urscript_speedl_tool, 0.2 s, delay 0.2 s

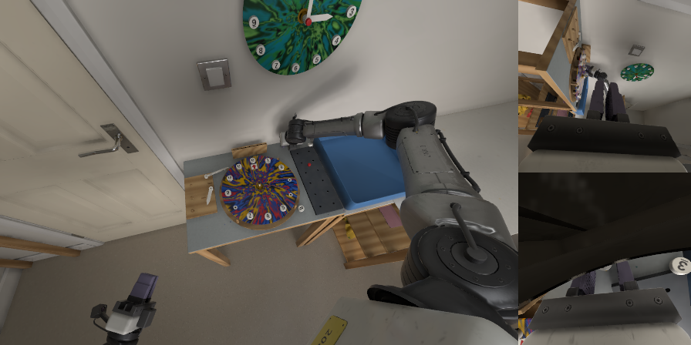R 134 681 561, -4 90 43, 99 0 10, 34. L -296 575 8, 21 -2 98, 0 -100 -2, 8. Base. Head -43 59. Camera 693, 0 86 51, 100 0 0

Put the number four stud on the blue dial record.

speedl(in_tool([0.000, 0.000, 0.000, 0.00, 0.00, 0.00]), a=5) # right
rq_move(254) # right
speedl(in_tool([0.000, 0.000, 0.000, 0.00, 0.00, 0.00]), a=5) # left
rq_move(231) # left
set_base([0.000, 0.000, 0.00])
set_head([0.00, 0.00])
